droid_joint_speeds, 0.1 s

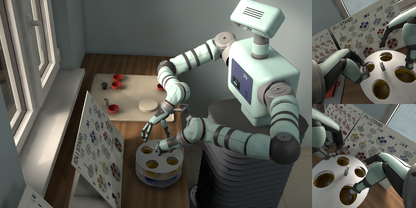R joints 75 20 -58 100 63 -101 122, 506 105 159, 3 35 -94, 100 -1 3, 81, tips 13 -9 103, 17 88 104, 4 89 105. L joints 79 81 -78 123 68 -51 98, 506 193 161, 1 -35 -94, -100 1 -2, 0, tips 14 -33 90, 16 -43 91, 6 -37 55. Torso joints 222. Base. Camera 842 1094 1070, -25 -77 -58, -96 28 5

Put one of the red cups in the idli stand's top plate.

[-0.08, 0.36, 0.15, 0.26, 0.16, 0.08, -0.24, 0.16, 0.001, 0.010, 0.003, 0.000, -0.024, 0.001, 0.000, -0.023, 0.000, 0.09, 0.32, 0.02, -0.02, 0.39, 0.18, -0.47, 0.89, -0.011, 0.092, 0.010, -0.021, -0.111, 0.010, 0.000, 0.015, 0.007, 0.000, 0.000, 0.000, 0.00]
